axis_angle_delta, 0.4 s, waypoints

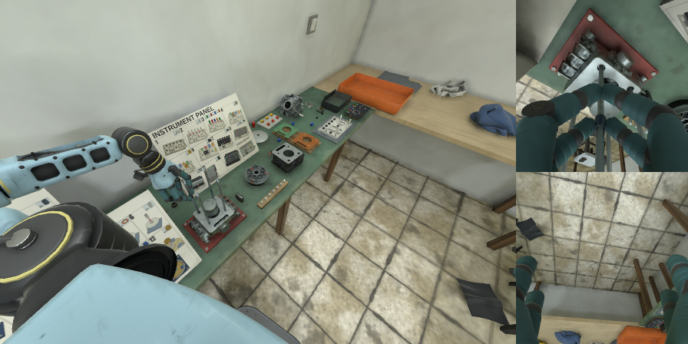R 419 -340 1137, 34 0 -94, 0 100 0, 112, tips 19 -66 131, 19 66 131, -19 66 131, -19 -66 131. L 291 419 961, 14 -26 -96, 88 47 0, 0, tips 19 6 131, 19 -7 131, -19 -13 131, -19 10 131. Base. Head 31 49. Camera 118 41 1463, 56 34 -75, 52 -85 0

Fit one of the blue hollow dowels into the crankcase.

right position: 0.0 0.0 0.0; rotation: -0.11 -0.99 0.09 0.3; thumb: 0.0 0.0 0.0; index: 0.0 0.0 0.0; middle: 0.0 0.0 0.0; ring: 0.0 0.0 0.0
left position: 0.0 0.0 -7.0; rotation: 0.94 0.34 0.03 2.5; thumb: 0.0 -0.3 -0.1; index: 0.0 0.3 -0.1; middle: 0.0 0.6 -0.2; ring: 0.0 -0.6 -0.2
base: 0.0 0.0 0.0
